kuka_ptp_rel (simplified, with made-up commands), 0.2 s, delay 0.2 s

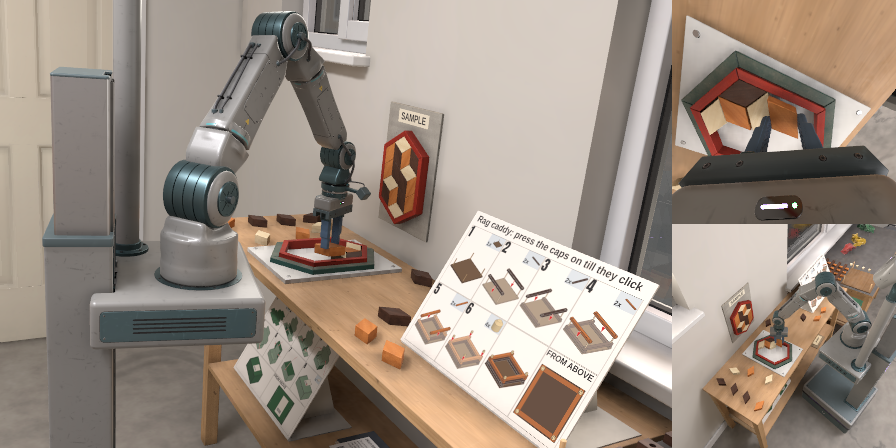R joints -50 35 -9 111 10 35 82, 411 325 74, 0 0 -100, -74 -68 0, 38. Torso joints 482. Base. Camera -51 -1260 585, 28 92 -27, 96 -26 9

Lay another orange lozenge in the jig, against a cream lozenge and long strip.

PTP_REL {A1 0.10, A2 0.54, A3 0.13, A4 0.06, A5 0.14, A6 -0.61, A7 -0.12}
GRIP(29.1)
